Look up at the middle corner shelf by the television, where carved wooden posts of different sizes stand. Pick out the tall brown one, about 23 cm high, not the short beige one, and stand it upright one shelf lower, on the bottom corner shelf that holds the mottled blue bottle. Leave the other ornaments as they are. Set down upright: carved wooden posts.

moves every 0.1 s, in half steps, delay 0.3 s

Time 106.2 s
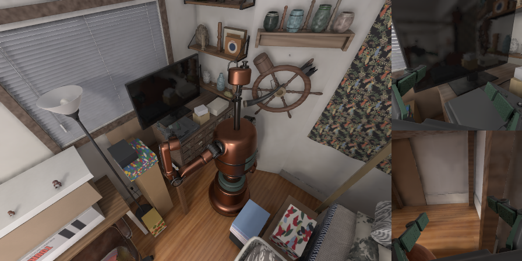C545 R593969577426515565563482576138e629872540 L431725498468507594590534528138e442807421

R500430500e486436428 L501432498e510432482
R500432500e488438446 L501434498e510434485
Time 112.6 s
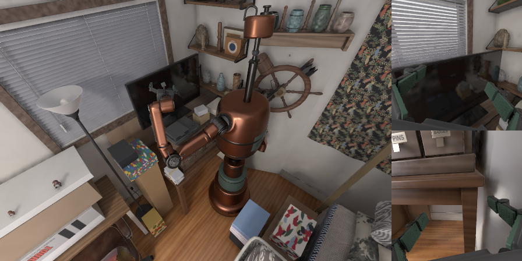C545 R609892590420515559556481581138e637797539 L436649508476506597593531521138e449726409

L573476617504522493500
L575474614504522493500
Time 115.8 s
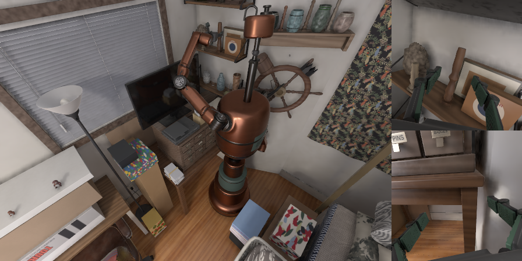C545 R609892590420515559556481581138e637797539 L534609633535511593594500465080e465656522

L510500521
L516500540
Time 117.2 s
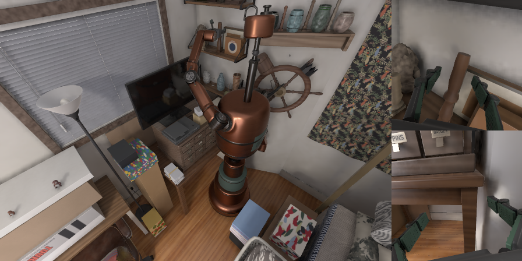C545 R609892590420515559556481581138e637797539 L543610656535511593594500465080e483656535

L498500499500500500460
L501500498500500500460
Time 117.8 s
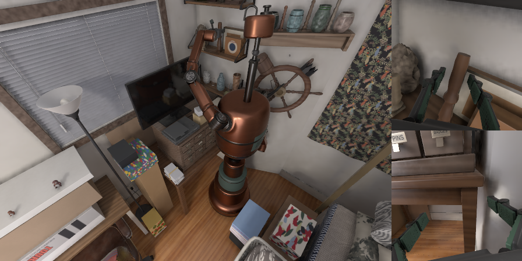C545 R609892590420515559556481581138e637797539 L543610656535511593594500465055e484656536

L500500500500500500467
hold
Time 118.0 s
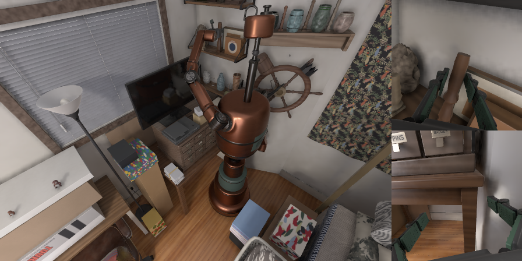C545 R609892590420515559556481581138e637797539 L543610656535511593594500465037e484656536

hold
L499492497
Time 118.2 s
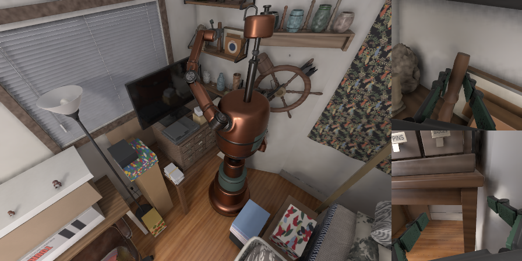C545 R609892590420515559556481581138e637797539 L543610656535511593594500465033e484656536

L499480497
L496472485
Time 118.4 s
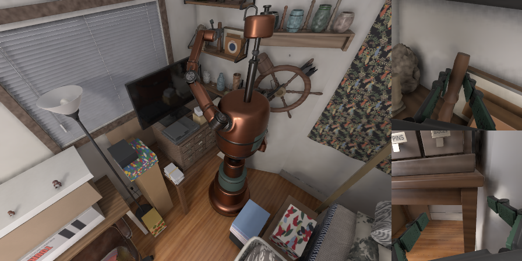C545 R609892590420515559556481581138e637797539 L543610656535511593594500465032e484656536

L489470466
L479478442
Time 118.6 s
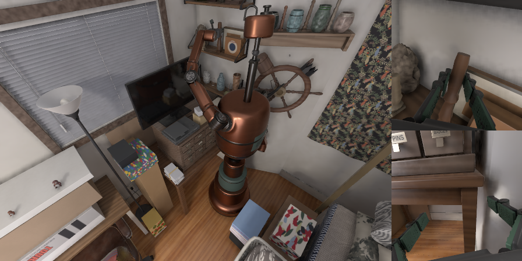C545 R609892590420515559556481581138e637797539 L543609656535511593594500465032e484656536

L469486424
L463496408
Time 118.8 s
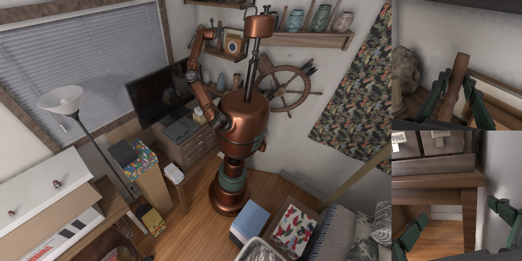C545 R609892591420515559556481581138e637797539 L543607655535511593594500465032e485654536

L462500399
L464502396
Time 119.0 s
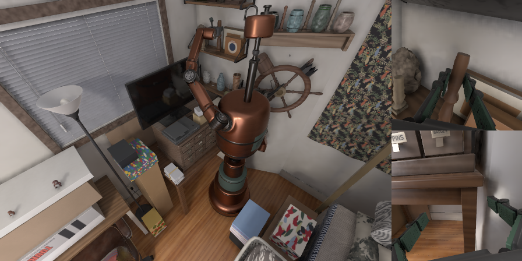C545 R609892590420515559556481581138e637797539 L541605650535511593594500465032e482653533

L468502404
L473502419
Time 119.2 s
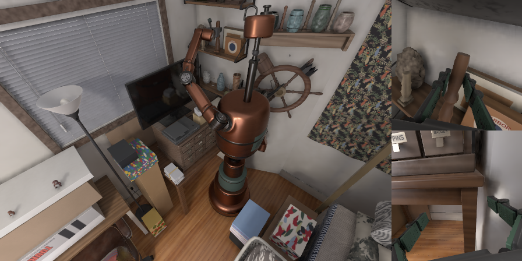C545 R609892590420515559556481581138e637797539 L537605642535510593594500465032e476653529

L477502434
L484500456
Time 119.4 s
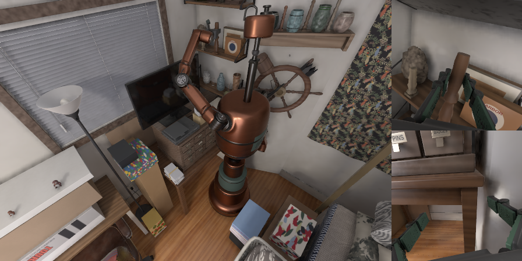C545 R609892590420515559556481581138e637797539 L534605634535510593594500465032e469654523

hold
hold
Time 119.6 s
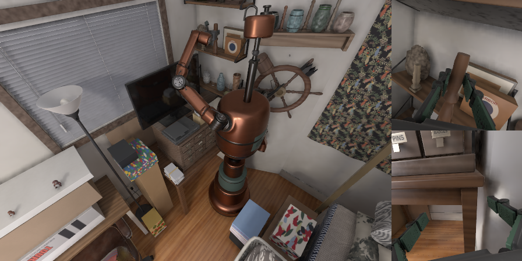C545 R609892590420515559556481581138e637797539 L532605627535510593594500465032e464654518

hold
hold
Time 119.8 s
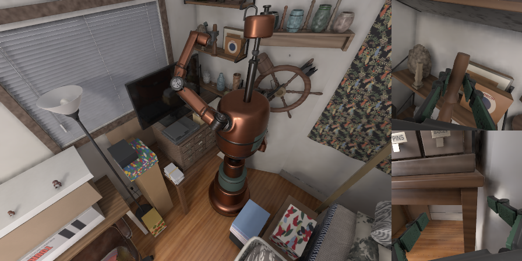C545 R609892590420515559556481581138e637797539 L530605623535511593594500465032e461655515

hold
hold
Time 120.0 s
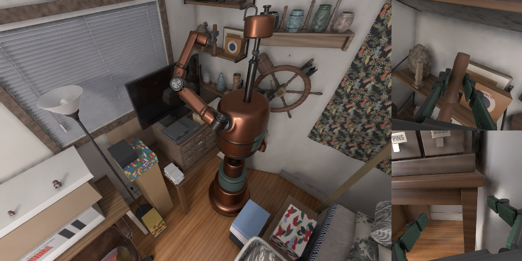C545 R609892590420515559556481581138e637797539 L530605622535511593594500465032e460655515

L499498497
L499498497
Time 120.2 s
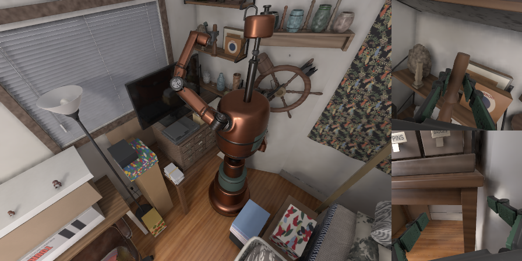C545 R609892590420515559556481581138e637797539 L530605623535511593594500465032e460655515

hold
hold
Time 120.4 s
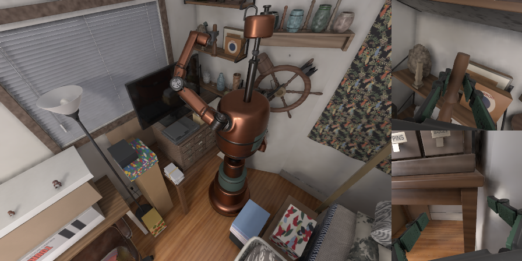C545 R609892590420515559556481581138e637797539 L530605622535511593594500465032e460655515

L497516501
L496538502
L494566506500498500500e473540497
L491584506500496500500
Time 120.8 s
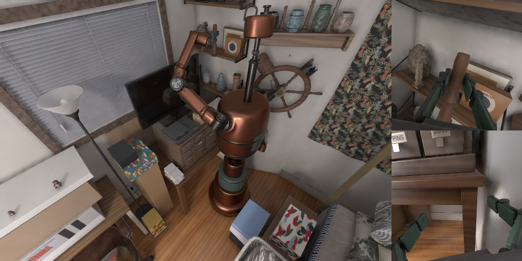C545 R609892590420515559556481581138e637797539 L530605622535511593594500465032e460655515

L490602508500496500500
L489616509500496500500
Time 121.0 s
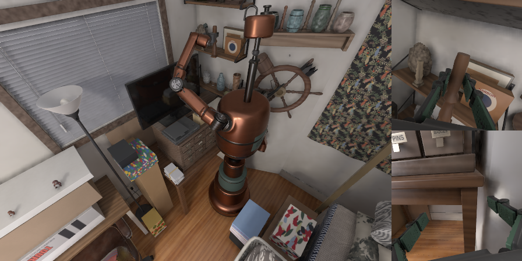C545 R609892590420515559556481581138e637797539 L530609623535511593594500465032e459656514

L488626511500496500500
L488630511499494502500
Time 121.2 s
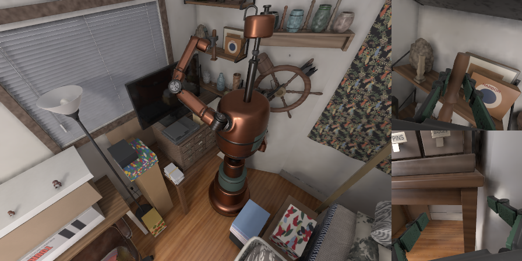C545 R609892590421515559556481581138e637797539 L529617623533510594594500466032e456660514

L488630511
L489630509497494501500
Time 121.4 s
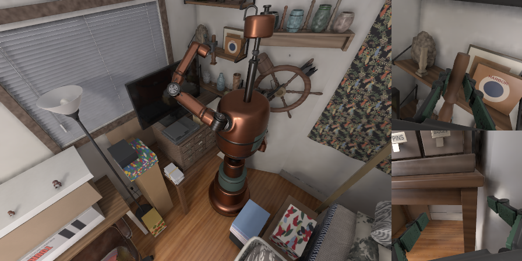C545 R609892590420515559556481581138e637796540 L528627624532510594595500468032e453665513

L489630509
L488632511498494499500
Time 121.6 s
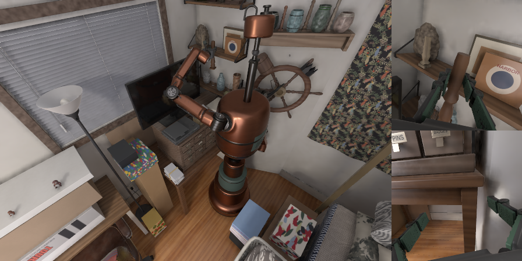C545 R609892590420515559556481581138e637797540 L527638625530510595595500469032e450671512

L488632511
L488630514500494500500e488582499
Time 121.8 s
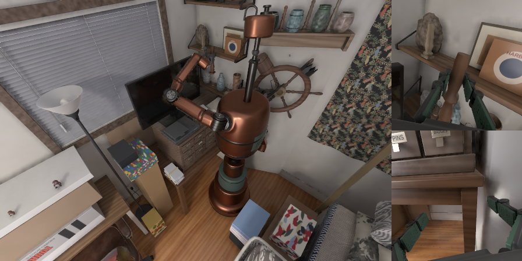C545 R609892590420515559556481581138e637796540 L526649626529510595596500471032e448677511

L490628518e493582500
L493624524e499584504
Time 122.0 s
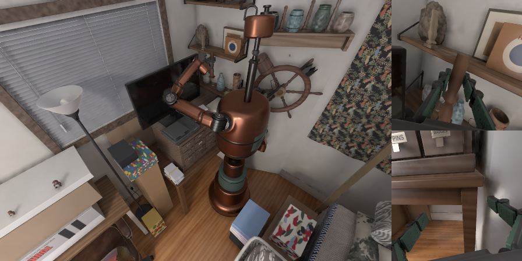C545 R609892590420515559556481581138e637796540 L525661627528510596596500472032e446684511

L498620542e509582516
L504610558e522574532
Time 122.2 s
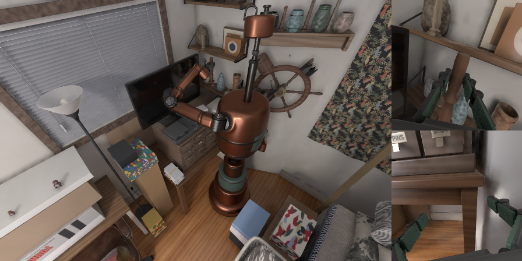C545 R609892590420515559556481581138e637797539 L524672629526510596596500474032e444692511

Re500500500 L511586580e534552547
L519562590e541532557
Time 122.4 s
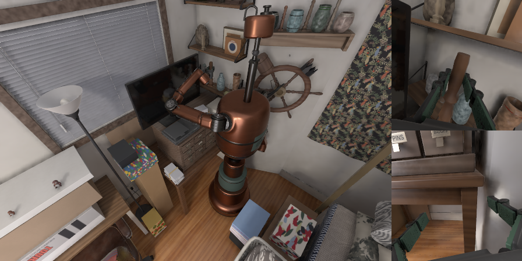C545 R609892590420515559556481581138e637797539 L523683631526510596597500474032e444699511

L522534592e547510563
L523522588e548498561
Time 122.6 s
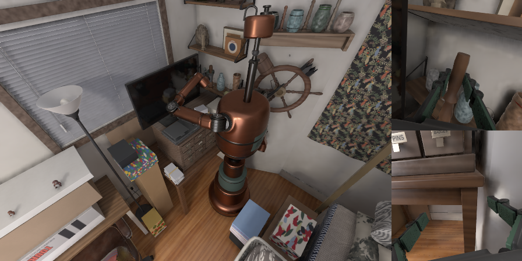C545 R609892590420515559556481581138e637797539 L524693636526510596597500474032e445706513

L520516578e544496553
L516514566e541496547
